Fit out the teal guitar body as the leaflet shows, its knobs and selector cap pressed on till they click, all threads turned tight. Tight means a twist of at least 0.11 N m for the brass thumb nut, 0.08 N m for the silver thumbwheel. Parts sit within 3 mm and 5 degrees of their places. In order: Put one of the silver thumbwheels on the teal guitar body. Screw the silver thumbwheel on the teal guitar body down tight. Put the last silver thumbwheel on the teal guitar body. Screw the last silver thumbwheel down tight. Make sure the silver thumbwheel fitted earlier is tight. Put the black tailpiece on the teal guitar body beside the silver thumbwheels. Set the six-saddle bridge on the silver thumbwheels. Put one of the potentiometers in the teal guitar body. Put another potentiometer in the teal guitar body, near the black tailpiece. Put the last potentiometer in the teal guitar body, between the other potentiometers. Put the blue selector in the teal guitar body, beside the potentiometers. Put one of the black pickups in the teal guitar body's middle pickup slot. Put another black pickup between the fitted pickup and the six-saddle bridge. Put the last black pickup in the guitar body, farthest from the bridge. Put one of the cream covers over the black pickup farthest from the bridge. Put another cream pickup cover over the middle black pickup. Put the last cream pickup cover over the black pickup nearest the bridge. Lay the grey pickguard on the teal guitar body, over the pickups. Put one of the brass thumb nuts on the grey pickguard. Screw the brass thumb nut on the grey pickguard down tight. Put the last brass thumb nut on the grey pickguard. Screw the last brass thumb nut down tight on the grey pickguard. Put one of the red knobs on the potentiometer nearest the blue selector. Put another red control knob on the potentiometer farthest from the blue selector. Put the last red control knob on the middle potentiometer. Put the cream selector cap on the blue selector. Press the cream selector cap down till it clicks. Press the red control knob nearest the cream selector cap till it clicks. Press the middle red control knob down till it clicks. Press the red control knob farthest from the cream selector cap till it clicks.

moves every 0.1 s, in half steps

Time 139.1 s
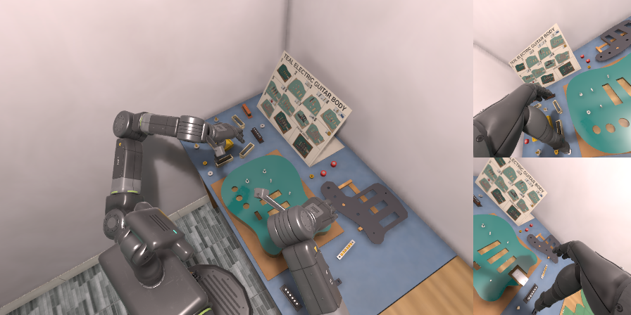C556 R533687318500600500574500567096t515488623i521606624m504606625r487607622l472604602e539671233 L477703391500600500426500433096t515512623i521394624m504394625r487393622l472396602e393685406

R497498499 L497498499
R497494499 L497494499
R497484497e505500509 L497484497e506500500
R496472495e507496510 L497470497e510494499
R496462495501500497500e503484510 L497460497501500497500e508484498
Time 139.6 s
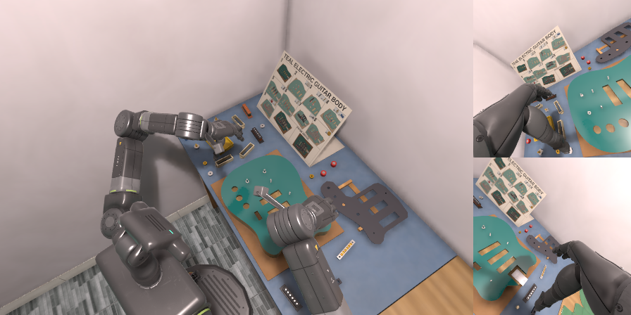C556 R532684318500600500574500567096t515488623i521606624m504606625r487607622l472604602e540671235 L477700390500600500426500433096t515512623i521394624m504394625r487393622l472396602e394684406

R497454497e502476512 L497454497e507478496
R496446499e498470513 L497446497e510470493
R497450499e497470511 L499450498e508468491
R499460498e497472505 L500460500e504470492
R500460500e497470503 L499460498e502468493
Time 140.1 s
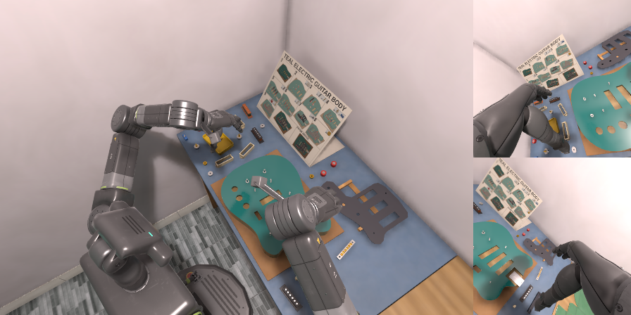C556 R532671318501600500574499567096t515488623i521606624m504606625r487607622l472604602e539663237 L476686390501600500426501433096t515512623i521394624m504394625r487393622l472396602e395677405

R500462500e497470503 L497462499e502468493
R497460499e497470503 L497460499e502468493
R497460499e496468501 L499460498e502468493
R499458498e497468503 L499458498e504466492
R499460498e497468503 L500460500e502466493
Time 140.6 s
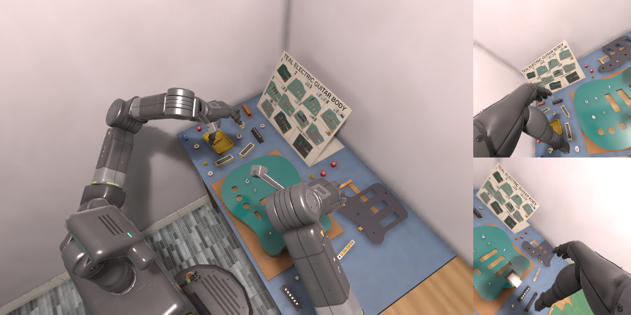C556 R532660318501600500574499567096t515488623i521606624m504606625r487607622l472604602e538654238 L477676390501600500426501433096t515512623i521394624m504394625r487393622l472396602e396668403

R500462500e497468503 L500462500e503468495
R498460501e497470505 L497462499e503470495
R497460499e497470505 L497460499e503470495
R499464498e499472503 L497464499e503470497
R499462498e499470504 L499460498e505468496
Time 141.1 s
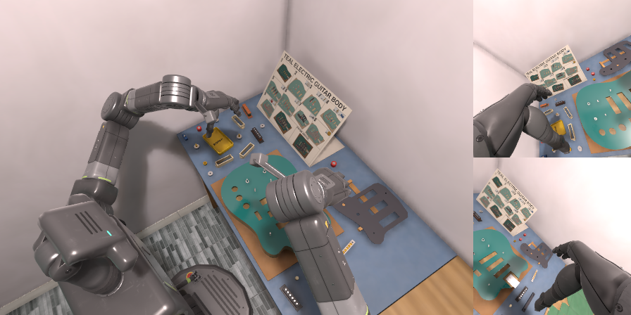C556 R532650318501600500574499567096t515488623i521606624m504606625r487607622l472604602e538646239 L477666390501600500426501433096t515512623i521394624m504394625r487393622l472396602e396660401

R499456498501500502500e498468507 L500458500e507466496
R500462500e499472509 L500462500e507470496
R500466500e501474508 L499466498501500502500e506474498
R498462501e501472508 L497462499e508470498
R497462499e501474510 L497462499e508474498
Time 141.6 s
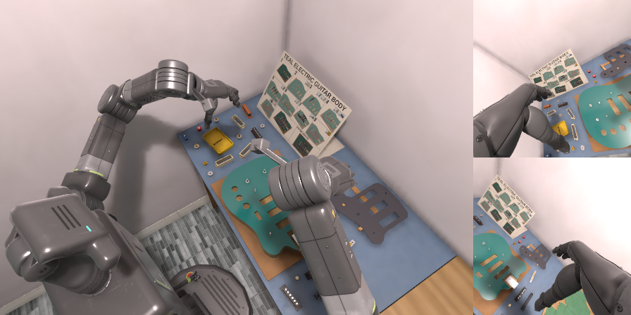C556 R533641318500600500574500567096t515488623i521606624m504606625r487607622l472604602e537638241 L477657391500600500426500433096t515512623i521394624m504394625r487393622l472396602e398651400

R497468499e503480510 L497468499e508480499
R497478499e504488511 L499478498e508490499
Re504500511 Le508500498
R499498498
hold
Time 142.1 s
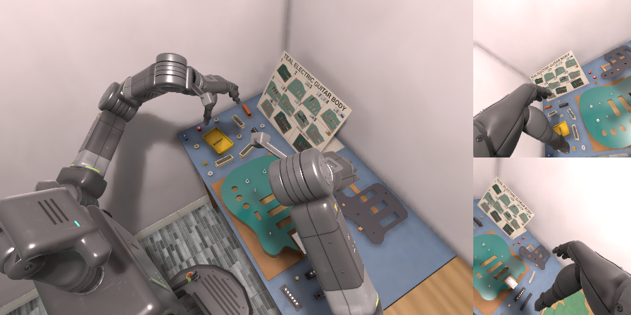C556 R533637318500600500574500567096t515488623i521606624m504606625r487607622l472604602e538636244 L477653391500600500426500433096t515512623i521394624m504394625r487393622l472396602e400649400

hold
hold
hold
B507503493
B519508479
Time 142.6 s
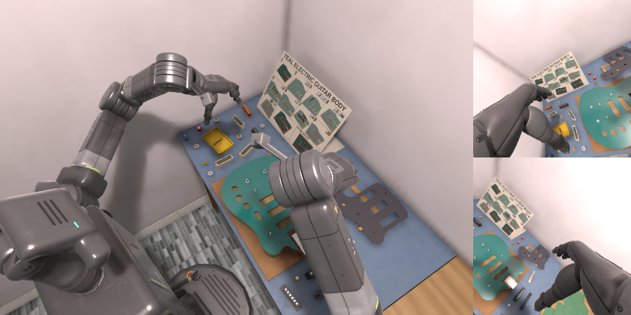C556 R534636317500600501575499566096t515488623i521606624m504606625r487607622l472604602e538636244 L479652390500600501425501434096t515512623i521394624m504394625r487393622l472396602e401649401

L502500506498500501500 B533513465
R507502515498500501500 B542517456
B546518452
B542517455
B534513465
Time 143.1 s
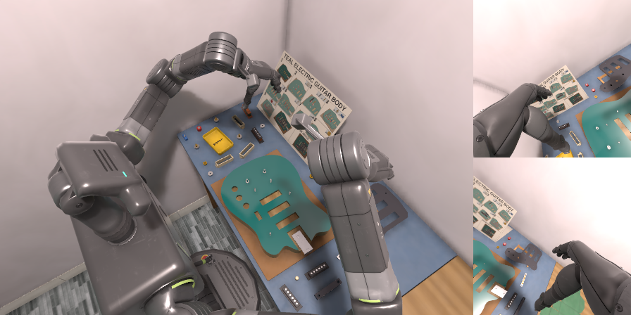C556 R552637323499600499585501553096t515488623i521606624m504606625r487607622l472604602e542636246 L509654403499600499415499447096t515512623i521394624m504394625r487393622l472396602e431649422

B521508478
hold
hold
hold
hold
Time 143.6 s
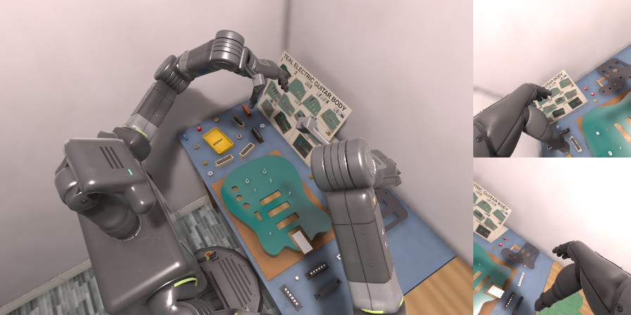C556 R552636318501600501586499551096t515488623i521606624m504606625r487607622l472604602e543636245 L511652401500600500414500449096t515512623i521394624m504394625r487393622l472396602e438649427

hold
hold
hold
hold
hold
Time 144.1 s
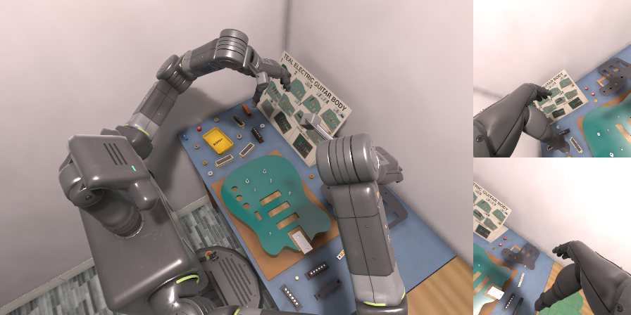C556 R553637320500600500586500551096t515488623i521606624m504606625r487607622l472604602e544636246 L513653402500600500414499449096t515512623i521394624m504394625r487393622l472396602e439649427

hold
R497498499
R501500502 Li499500500m500513500r500505501
Li497500500m500539491r500528499l501515506
L500500500i495500500m501557468r501560478l505546502
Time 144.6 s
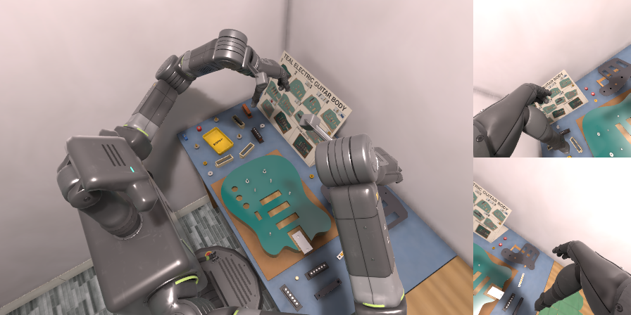C556 R553637320500600500586500551096t515488623i521606624m504606625r487607622l472604602e544636246 L513653402500600500414500449095t515512623i520394624m504409625r487401623l472398604e439649427

Li495500500m502548453r502560452l507564478
Lm502524459r504536447l506549454
Lm501506478l503521458
Ll500500478
Ll500499493
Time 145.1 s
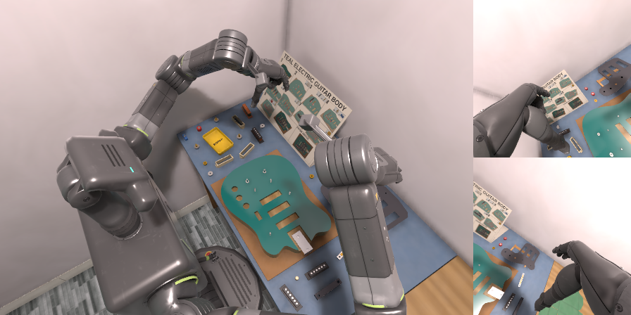C556 R553637320500600500586500551096t515488623i521606624m504606625r487607622l472604602e544636246 L513653402500600500414500449072t515512623i515395624m506456575r490460567l478461562e439649427

Lm500500499r500500499l500499497
Ll501500497
L494492502t500495502i500511502
L492482507500502500500t500489502i500517500e489488504
L483484520500508500500t500489501i500516497e477488507
L475494539500514500500t500489500i500512490e459504515
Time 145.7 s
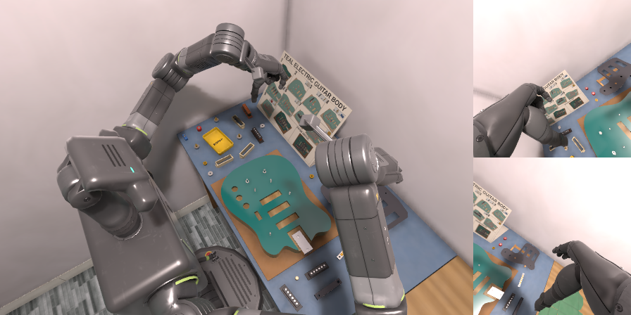C556 R553637320500600500586500551096t515488623i521606624m504606625r487607622l472604602e544636246 L511651405499600500412500452052t515502625i515412623m506456574r490460566l479461559e436648428

L467512561500518500500t500491496i501511484e440520521
L462528577500522500500t500490490i501510486
L461546590500526500500t500487483i501510492
L466558593499526498500i500503498
L473572593499526498500t501489491i501505500
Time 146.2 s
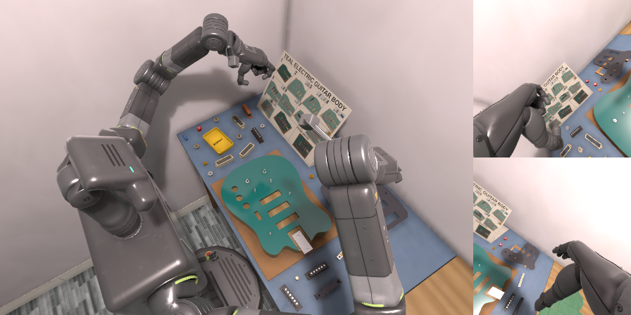C556 R553637321500600500586500551096t515488623i521606624m504606625r487607622l472604602e544636246 L502662428500600500404500472028t516485608i516426608m506456574r490460566l479461559e417656433

L480580588502524499500t500497500i501504499r500500499
L487588584502522499500t501487498i503515494m500500498r500500497l500500498
L493592576500518500500t500499499i500501500m500501500r499500500l500500501
L499598570500516500500t500501498r500500501l500500501
L505604561502514499500t500501499m500500501l500500501
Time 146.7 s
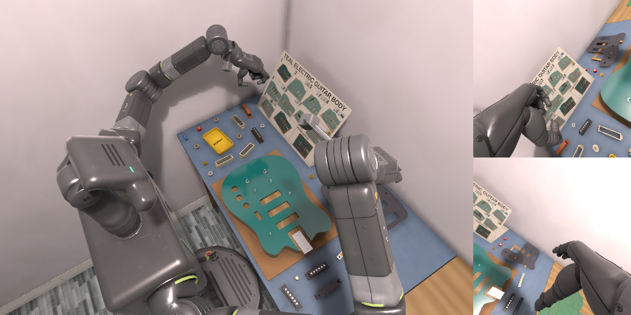C556 R553637321500600500586500551096t515488623i521606624m504606625r487607622l472604602e544636246 L500688450500600499400500490020t516479607i517431607m506457574r490460566l479461560e406666433

L509608554502512499500
L513610548502510499500e511532494
L517612541502508499500e519530494
L517614534502506499500
L519618526502506499500
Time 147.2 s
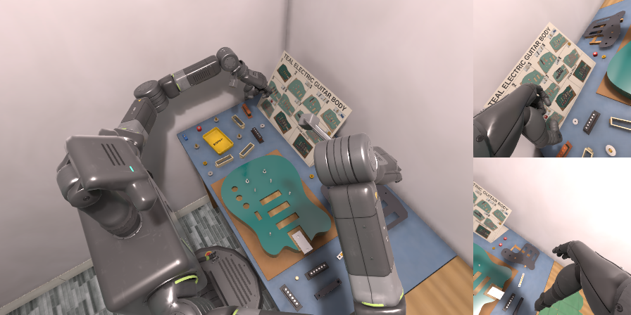C556 R553637321500600500586500551096t515488623i521606624m504606625r487607622l472604602e544636246 L504719462500600500400500498018t516476606i517429608m506456574r490460566l479461560e410676431

L517620522
L516616516
L512608511
L510592505
L504574501
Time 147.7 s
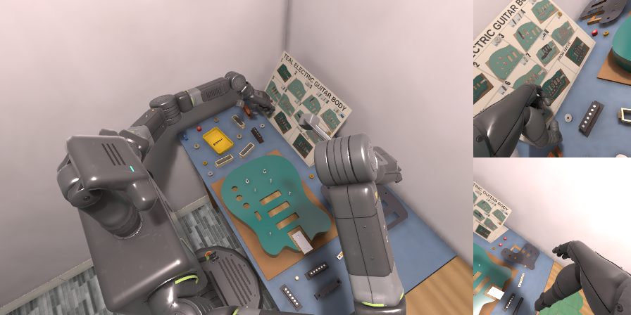C556 R553637321500600500586500551096t515488623i521606624m504606625r487607622l472604602e544636246 L508748466500600500400500500018t516476606i517429608m506456574r490460566l479461560e420688426

L502554499500502500500
L501544497
L501528497
L499512498
hold
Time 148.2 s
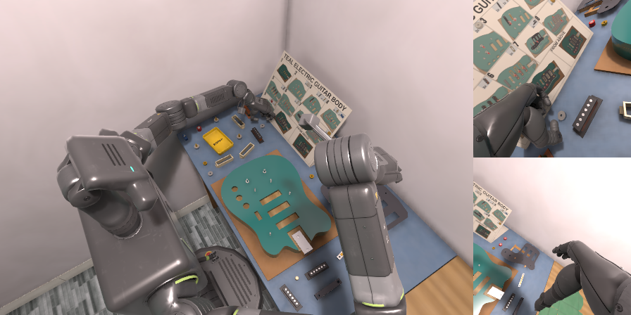C556 R553637321500600500586500551096t515488623i521606624m504606625r487607622l472604602e544636246 L508757466500600500400500500018t516476606i517429608m506456574r490460566l479461560e424692423

hold
hold
hold
hold
L499492496
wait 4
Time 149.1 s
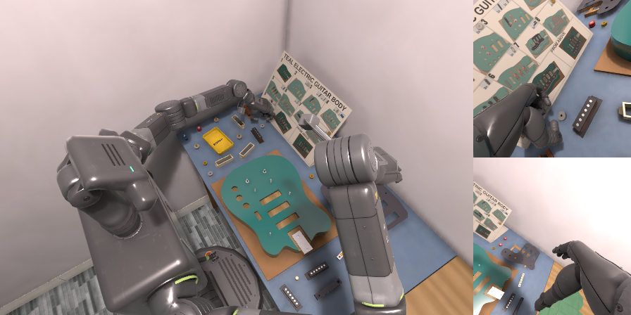C556 R553637321500600500586500551096t515488623i521606624m504606625r487607622l472604602e544636246 L508756466500600500400500500018t516476606i517429608m506456574r490460566l479461560e424692423

L499510498
L501522497
L501530497501498497500
L501530497
L499530496
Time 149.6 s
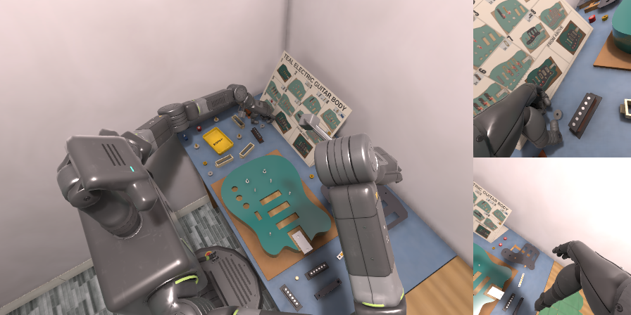C556 R553637321500600500586500551096t515488623i521606624m504606625r487607622l472604602e544636246 L509763466501600500400501499018t516476606i517429608m506456574r490460566l479461560e426695421

L499526496
L499516498
L501508497
L500502500
hold
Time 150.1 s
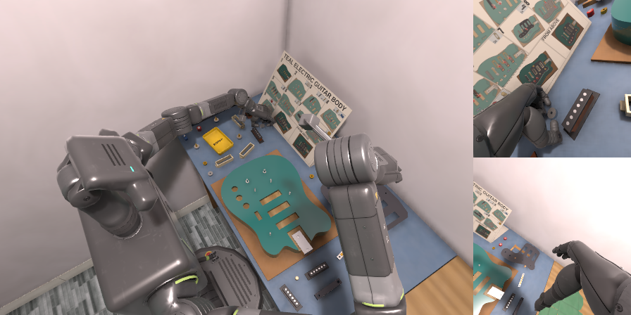C556 R553637320500600500586500551096t515488623i521606624m504606625r487607622l472604602e544636246 L509767466501600500400501500018t516476606i517430607m506456574r490460566l479461560e429696420

hold
Lt501498500i500502500
Lt501495500i500505500
hold
Li501505500
Li500505500
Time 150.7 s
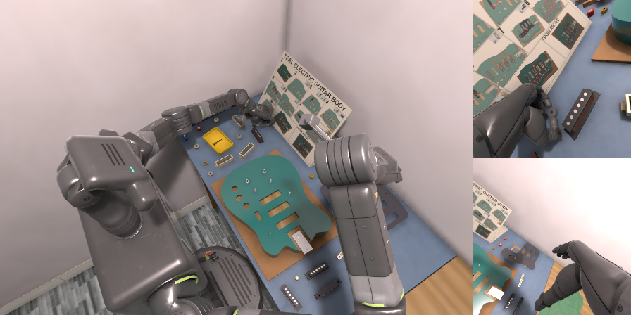C556 R553637321500600500586500551096t515488623i521606624m504606625r487607622l472604602e544636246 L509767466501600500400501500011t517472606i518435607m506456574r490460566l479461560e429696420

Lt500499500
Lt500498500i500505500
Lt500501500i500501500
Lt500498499i500502499m500500499r500500499l500500499
Lt501495497i501505497m500500497r500500497l501500497
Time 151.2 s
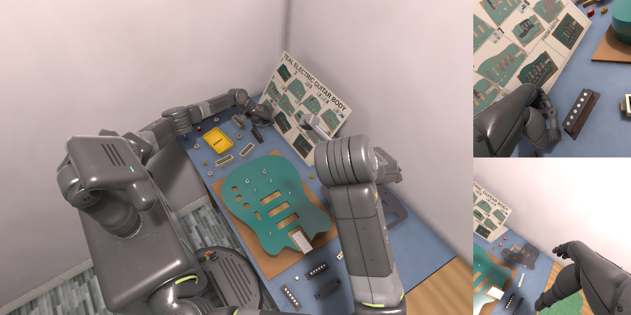C556 R553637320500600500586500551096t515488623i521606624m504606625r487607622l472604602e544636246 L509767466501600500400501500009t517471606i518438608m506456574r490460566l478461559e429696420

L497496497t501493497i501507496
L499480496m500500497r500500497
L498462494t500493498i501508497m500500497r500500497l501500497e478484516
L497442484500498500500m500500497e461476523
L494434466m500500497r500500497e445476524
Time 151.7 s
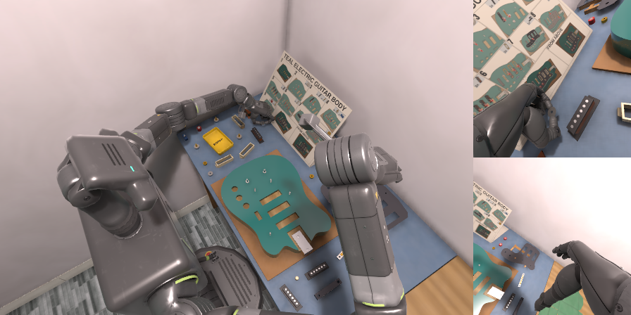C556 R553637321500600500586500551096t515488623i521606624m504606625r487607622l472604602e544636246 L508759464501600501400501499007t517469606i518438608m506456569r491460561l479461555e423694423

L491434438500496500500t501494497m500500497r500500497l500500498
L488442409500492500500
L485452387497490499500m500500497r500499497l500499498
L485464375497490499500
L487472372497490499500
